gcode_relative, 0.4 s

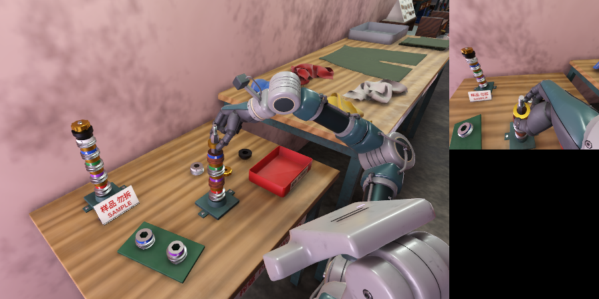R 476 -282 231, 29 49 -82, 86 -51 1, 20, tips 15 22 124, 15 70 125, 6 44 70, -10 40 63, -21 39 57. Camera 96 197 619, 49 -66 -56, -81 -59 -1

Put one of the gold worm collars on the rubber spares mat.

G91 G1 X-0.5 Y6.3 Z82.2 A0.0 B0.0 C0.0 S5.4
M100 (middle) 0.1 0.0 -3.2
M100 (ring) 0.1 -0.1 -2.7
M100 (little) -0.5 0.1 -2.0
